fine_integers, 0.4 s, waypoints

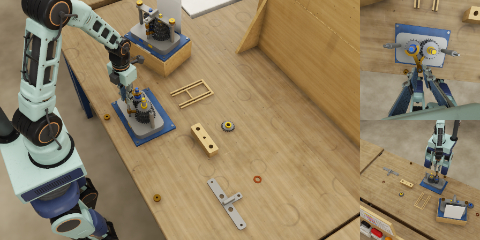R 360 149 168, -1 0 -100, 38 -93 0, 17. Base. Camera 86 -751 1301, 29 50 -81, 87 -50 0
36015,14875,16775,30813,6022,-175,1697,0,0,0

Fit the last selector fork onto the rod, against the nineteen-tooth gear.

36058,14878,14265,30818,6031,-135,2,16,0,0
